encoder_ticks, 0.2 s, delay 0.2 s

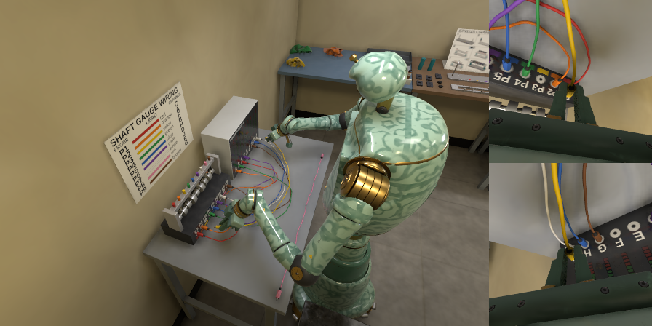R joints 20 39 -32 109 35 -92 86, 507 -316 88, 61 -23 -76, 36 93 1, 13. L joints 19 33 -32 111 34 -101 90, 494 287 87, 59 26 -77, -38 93 2, 13. Torso joints 425. Base. Camera 121 799 1014, 32 -65 -68, -92 -40 -5
2274,2486,1686,3284,2442,1000,3031,13,2266,2427,1681,3309,2433,898,3068,13,425,0,0,2048

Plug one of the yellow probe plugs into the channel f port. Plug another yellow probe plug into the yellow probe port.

2356,2467,1599,3188,2457,1186,2818,0,2351,2458,1608,3193,2466,1142,2832,0,425,0,0,2048
